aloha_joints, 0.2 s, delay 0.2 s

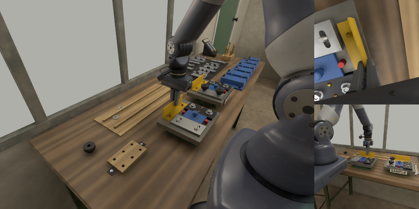R joints 23 41 103 0 36 -112, 420 -156 86, 0 0 -100, 100 -2 0, 5. Torso joints 535. Base. Camera 157 352 438, 48 -69 -54, -81 -58 2
[0.408, 0.717, 1.790, -0.003, 0.631, -1.962, 0.04, 0.535, 0.000, 0.000, 0.000]

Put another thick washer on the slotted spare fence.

[0.408, 0.707, 1.790, -0.003, 0.642, -1.960, 0.17, 0.535, 0.000, 0.000, 0.000]
